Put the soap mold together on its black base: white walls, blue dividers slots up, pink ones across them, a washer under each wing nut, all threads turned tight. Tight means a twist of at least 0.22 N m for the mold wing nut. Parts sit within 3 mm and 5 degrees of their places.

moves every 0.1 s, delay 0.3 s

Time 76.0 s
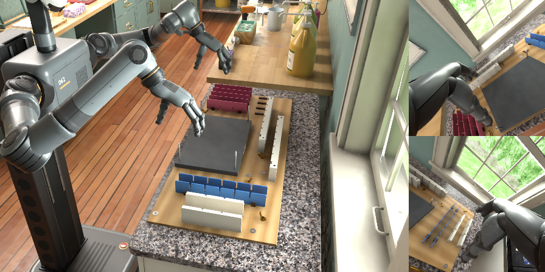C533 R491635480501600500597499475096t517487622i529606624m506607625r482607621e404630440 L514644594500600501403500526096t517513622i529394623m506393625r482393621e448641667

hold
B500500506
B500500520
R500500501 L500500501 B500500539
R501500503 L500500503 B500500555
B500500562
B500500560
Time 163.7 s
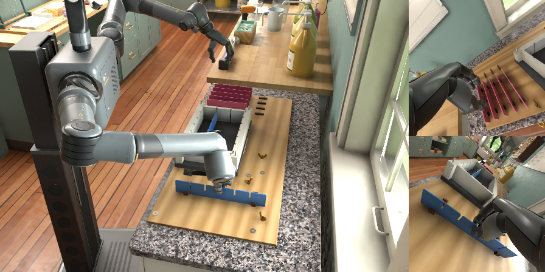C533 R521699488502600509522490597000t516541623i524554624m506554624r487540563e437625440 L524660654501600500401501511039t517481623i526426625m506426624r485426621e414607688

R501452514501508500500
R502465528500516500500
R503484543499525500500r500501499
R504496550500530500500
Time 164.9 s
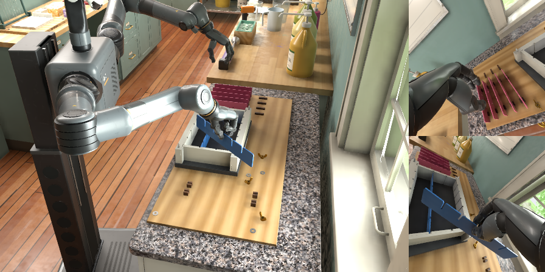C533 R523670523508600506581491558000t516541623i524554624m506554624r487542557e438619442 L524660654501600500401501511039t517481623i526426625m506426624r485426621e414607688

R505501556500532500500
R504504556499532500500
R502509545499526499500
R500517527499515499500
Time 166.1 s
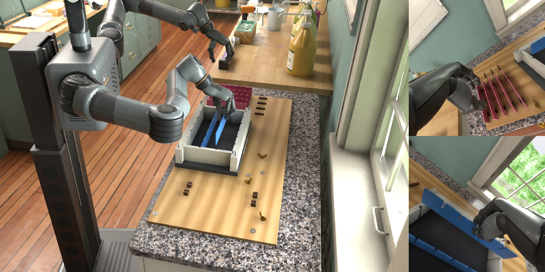C533 R526676565511599498597489478000t516541623i524554624m506554624r487542557e482636481 L524660654501600500401501511039t517481623i526426625m506426624r485426621e414607688

hold
hold
R500500500
R500503499
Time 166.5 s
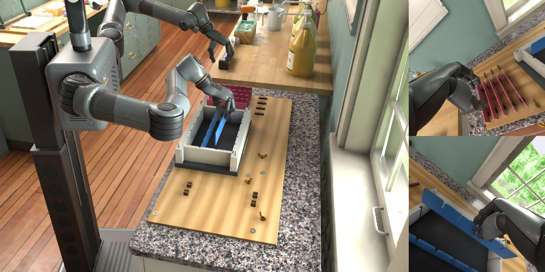C533 R526676565511599498597489478000t516541623i524554624m506554624r487542557e482635481 L524660654501600500401501511039t517481623i526426625m506426624r485426621e414608688

R500508498500499500500t506533483r500501500
R499509498500498501500
hold
hold
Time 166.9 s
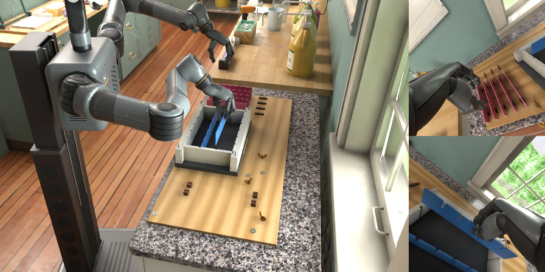C533 R526677565511599498597489478000t516541623i524554624m506554624r487542557e482635481 L524660655501600500401501511039t517481623i526426625m506426624r485426621e414608688

R500500500
hold
hold
hold
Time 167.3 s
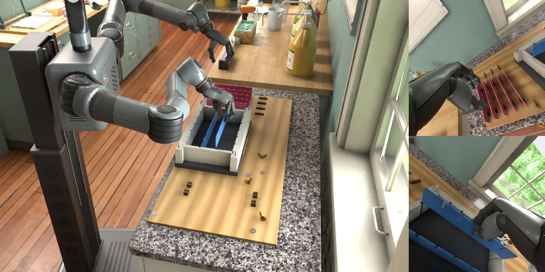C533 R526679565510600498597490480000t516541623i524554624m506554624r486543557e482636480 L524660654501600500401501511039t517481623i526426625m506426624r485426621e414608688

hold
R500499500
hold
hold
R500499499
hold
R500499500
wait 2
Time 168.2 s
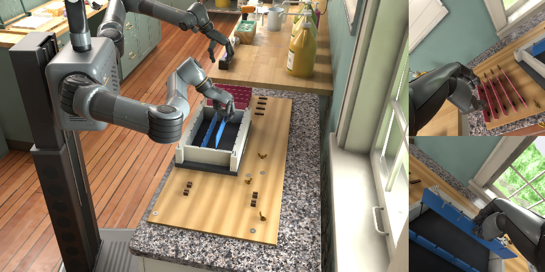C533 R526679565510600498597490480000t516541623i524554624m506554624r486543557e482636480 L524660655501600500401501511039t517481623i526426625m506426624r485426621e414608688

R500500500500500499500
R500501500
R499503500
R499503501
R500503501
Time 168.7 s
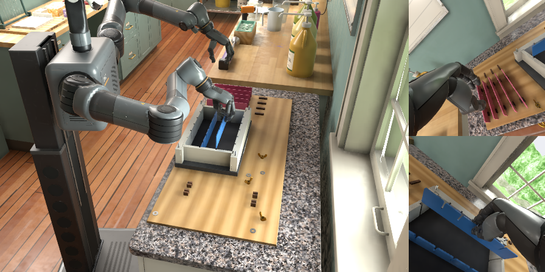C533 R526679565511599498597489480000t516541623i524554624m506554624r486543557e482636480 L524660655501600500401501511039t517481623i526426625m506426624r485426621e414608688

R501503500499500500500
R501502499
R502501499
R500501500
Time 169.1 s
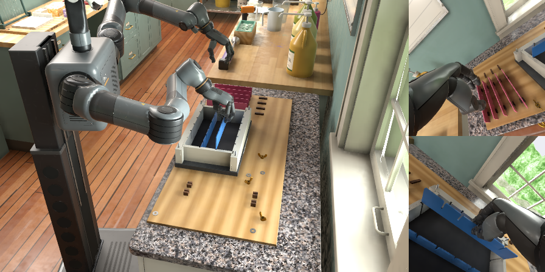C533 R526680565511599498597489480000t516541623i524555624m506554624r486543557e482637480 L524660655501600500401501511039t517481623i526426625m506426624r485426621e414608688

R497501500
R496501501
R499501500
R501502500
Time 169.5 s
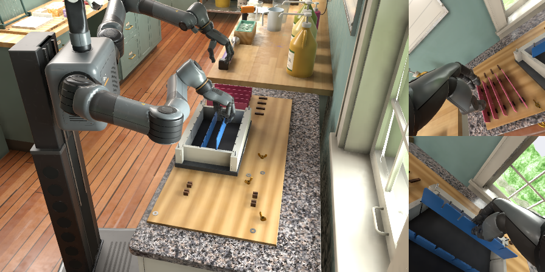C533 R527681565510599497597489480000t516541623i524555624m506554624r486543557e482637481 L524660655501600500401501511039t517481623i526426625m506426624r485426621e414608688

R501503499
R500504500
hold
hold
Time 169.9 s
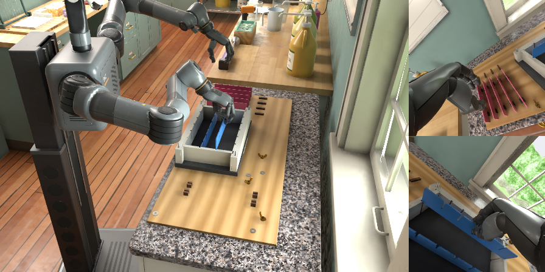C533 R526682565511599497597489480000t516541623i524555624m506554624r486543557e482638481 L524660655501600500401501511039t517481623i526426625m506426624r485426621e414608688

hold
R500506500
R500513500
R499518500
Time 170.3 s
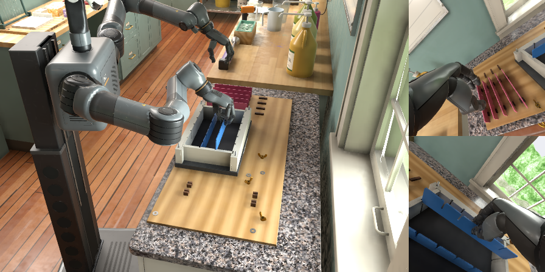C533 R526683565511599497597489480000t516541623i524555624m506554624r486543557e482638481 L524660655501600500401501511039t517481623i526426625m506426624r485426621e414608688

R500519500501500500500
R500519499
R499517499t506532483i499482491e499504500
R499513500
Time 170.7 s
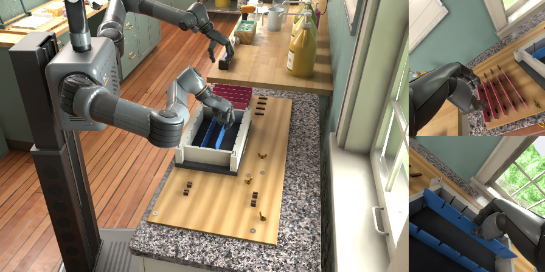C533 R526688565510599497597489480000t516541623i524555624m506554624r486543557e481640481 L524660655501600500401501511039t517481623i526426625m506426624r485426621e414608688

R500508500
R500505500
hold
hold
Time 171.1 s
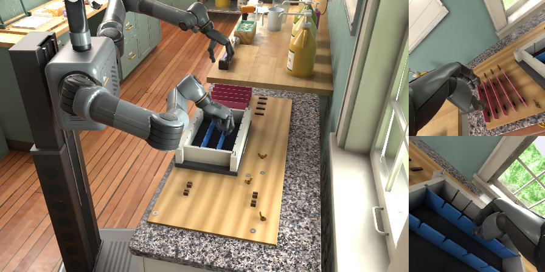C533 R526695565510599498597489480000t517541623i524554624m506554624r486543557e481643481 L524660655501600500401501511039t517481623i526426625m506426624r485426621e414607688

hold
R500501500t503517493i499491496m500491495
R500500500t501500500i500499500m500499500
Rt500499500i500501500m500501500
R500499500t500499500i500502500m500502500
Rt500499500i500502500
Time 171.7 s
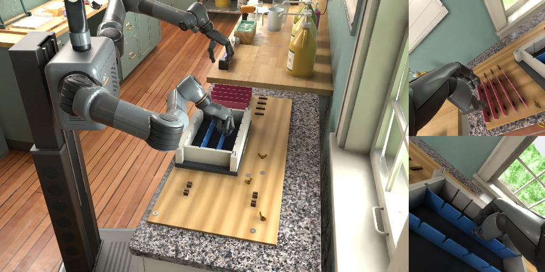C533 R526695565511599498597489480000t517541623i524554624m506554624r486543557e481643481 L524660654501600500401501511039t517481623i526426625m506426624r485426621e414607688

R500499500t500498500i500502500m500502500
Rt500493500i501506500m500506500r500499504
Rr500499505
Ri500503500r500499505
Rr500499505
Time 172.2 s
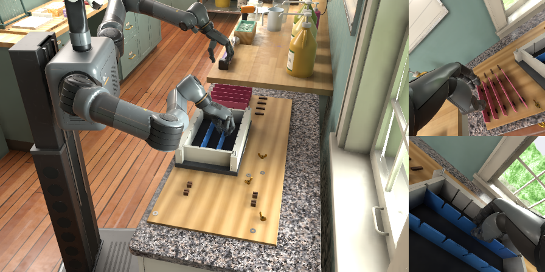C533 R526695565510599498597490480003t517538624i524557624m506557625r486543557e481643481 L524660655501600500401501511039t517481623i526426625m506426624r485426621e414607688

Rr500499504
Rr500499504
hold
hold
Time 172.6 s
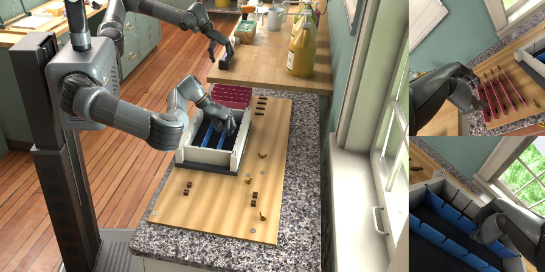C533 R526695565510599498597489480014t517532624i525562624m506562625r487541563e481643481 L524660655501600500401501511039t517481623i526426625m506426624r485426621e414607688

hold
Li500498500
Lt500507501i501491501m500495501r500505498
Lt500519501i502483501m500484502r501519487
Lt500527499i502474499m500474501r502530468
Lt500524497i502477497m500474499r501527454
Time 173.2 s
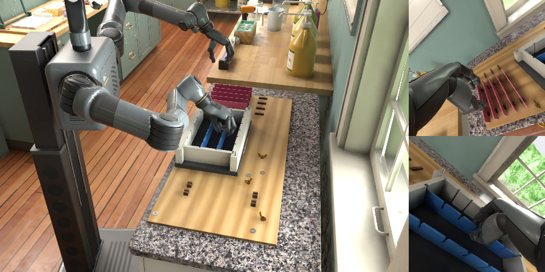C533 R526695565510599498597489480014t517532624i525562624m506562625r487540567e481643481 L524660655501600500401501511039t517481623i526425625m506426624r485426621e414607688

Lt500515497m500482498r500513462
Lr500503479
Lr500500492
hold
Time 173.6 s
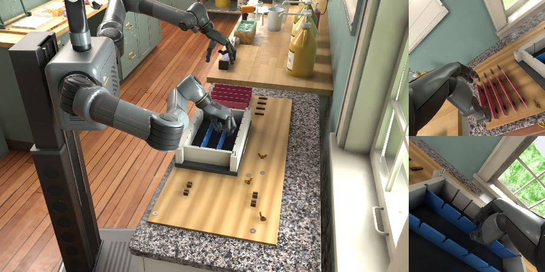C533 R526695565510599498597489480014t517532624i525562624m506562625r487540567e481643481 L524660655501600500401501511094t517508623i529397624m506398625r487459581e414607688

hold
R500485499 L501503495500509500500t500490502i499508501m500504500
R500469499 L503506491500519499500t500484502i499514501m500509500
R500457496500499500500 L504509488500526498500t500482501i499515501m500513500
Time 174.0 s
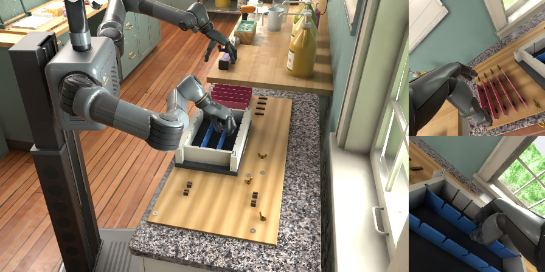C533 R526695565510599498597489480014t517532624i525562624m506562625r487540567e481643481 L524660655501600500401501511096t517512622i529394623m506393624r487460567e414607688

R499454491e497476488 L504510487499530498500t500486500i499513500m500512500
R499464475500498501500 L505510486499532498500t500488500i499513500m500512500
R499478459500496502500 L505509486499532498500t500486500i499513500m500512500
R498487449500496502500 L505509484499532499500t500484500i499512500m500512500
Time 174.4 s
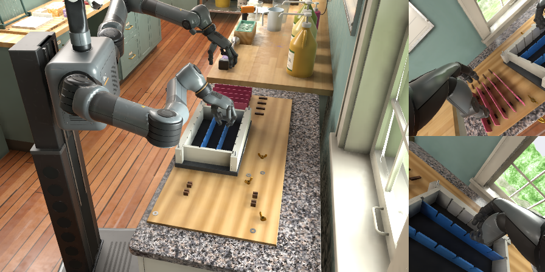C533 R526681564511599498598489481014t517532624i525562624m506562625r487540567e481639479 L525663651502600499408502539073t517496623i528409624m506404624r487460567e417608688

R497491447500496502500 L505509484498532499500t500488500i499512500m500512500
R498492447500495502500e457484456 L505511485498532499500t500491500i499512500m500512500
R498492449500495502500 L505511486498532499500t500493500i499510500m500512500
R498491449500496502500 L505511486498532499500t500498500i500505500m500512500
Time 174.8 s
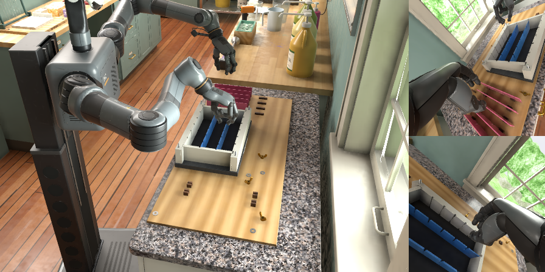C533 R526672546509600499599491486014t517532624i525562624m506562625r487540567e473632465 L528667644503600496437505577041t517479623i526425625m506418624r487460567e426609688

R497492448500496502500 L505511486498532499500t500498500i500503500m500505500
R498492447500496502500 L505513486498531500500t500498500i500501500m500505500
R498492447500495502500 L505517486498531500500t501496499i500503499m500502499r500500499
R498492448500495502500 L504530489498524500500t500499500i500501500m500502500r500500499e532517484
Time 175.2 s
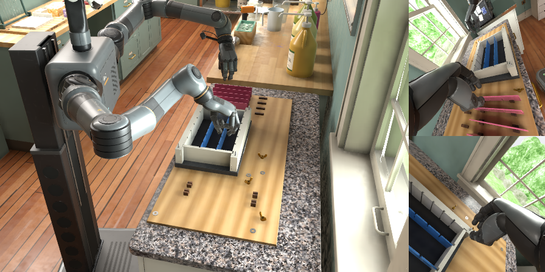C533 R525668524506600499600494492014t517532624i525562624m506562625r487540567e453625448 L530672638502600491479509597021t517472624i525436625m506433625r487460567e441613685

R498491448500496502500 L503541493499516500500t500496499i500502499m500502499e523517487
R497491448500496502500 L501539497500508500500t501491498i500504499m500504499r500500498e514515492
R497491448500496501500 L499528500t500499500i500500501m500501500r500500501e506511497
R497492448500496501500 L499514500t500503501i500497501m500499501r500500501e503505499
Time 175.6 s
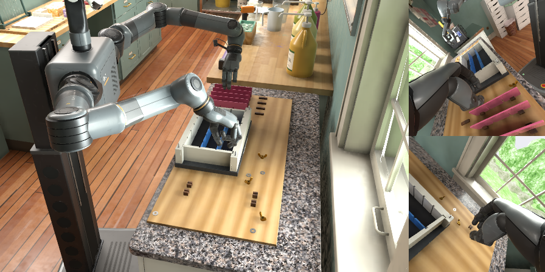C533 R524665501503600500600497500014t517532624i525562624m506562625r487540567e432616441 L532682632498599488518512598017t517470623i525438624m506436624r487460566e456620679

R497492450500496502500 L499504500
R498494459500496502500
R499496472500497501500
R500498486
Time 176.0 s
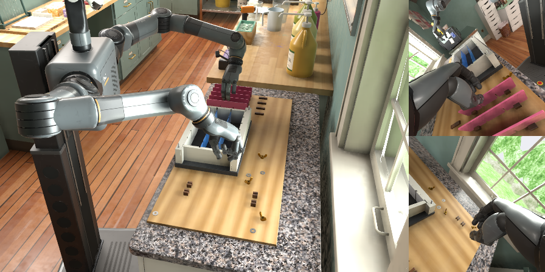C533 R523661479502600500600498506014t517532624i525562624m506562625r487540567e416608441 L532692632497599488523512597014t517468623i525437625m506437624r487460566e460625677

hold
hold
L500500500
hold
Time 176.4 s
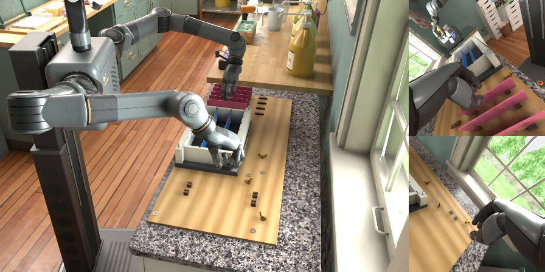C533 R523660469500600501600500509014t517532624i525562624m506562625r487540567e412605442 L532692632497599489523512597017t517469623i525436625m506437625r487460567e460625677

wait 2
L500504500
L500509500
L501513500499500499500
L501514500
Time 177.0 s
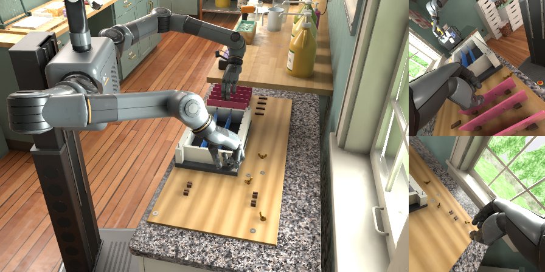C533 R523660469500600500600500509014t517532624i525562624m506562625r487540567e412605442 L532692632498599489523512597017t517469623i525436625m506437625r487460567e460625677

L500511499
L500507499
L499504500
hold
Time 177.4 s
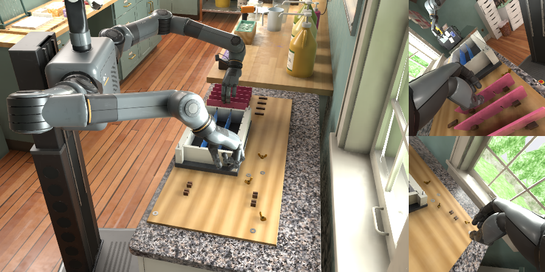C533 R523660469500600500600500509014t517532624i525562624m506562625r487540567e412605442 L532697632498599488523512597017t517469623i525436625m506437625r487460567e460627677

L500500500
hold
Lt500497500i500503500m500503500
Lt500495500i500505500m500505500
